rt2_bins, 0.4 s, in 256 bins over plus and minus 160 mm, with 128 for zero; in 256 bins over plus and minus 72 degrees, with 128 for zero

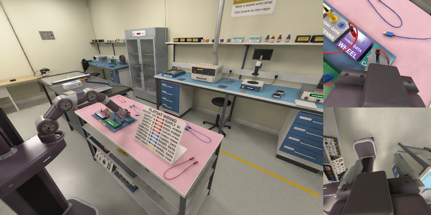R 309 -274 217, 0 0 -100, 0 -100 0, 94. L 237 768 55, -10 71 -70, 99 14 0, 11. Base. Camera 978 -208 773, -32 82 -47, 94 34 -3

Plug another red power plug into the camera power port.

0 128 129 128 128 128 128 0 128 129 131 128 128 128 195 128 128 128
